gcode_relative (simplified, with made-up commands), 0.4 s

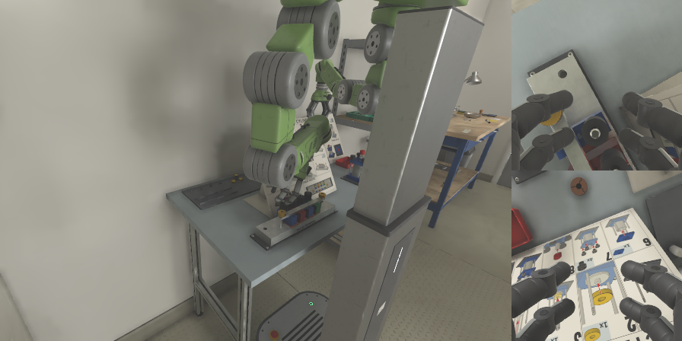R 481 -433 284, 0 0 -100, 35 94 0, 42, tips 19 -29 147, 18 29 147, -18 28 147, -18 -28 147. L 187 123 131, 21 35 -92, 86 -51 0, 41, tips 19 29 146, 18 -28 147, -18 -28 146, -18 28 147. Base. Camera -329 687 551, 69 -60 -40, -64 -77 4

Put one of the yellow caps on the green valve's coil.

T1 G91 G1 X0.0 Y0.0 Z0.0 A0.0 B0.0 C0.0 S41.6
T2 G91 G1 X49.1 Y-20.2 Z71.4 A-4.6 B-11.8 C2.2 S29.7
T2 M100 (thumb) 0.0 -6.2 -1.0
T2 M100 (index) 0.0 7.7 -1.5
T2 M100 (middle) 0.0 7.0 -1.5
T2 M100 (ring) 0.0 -7.8 -2.0
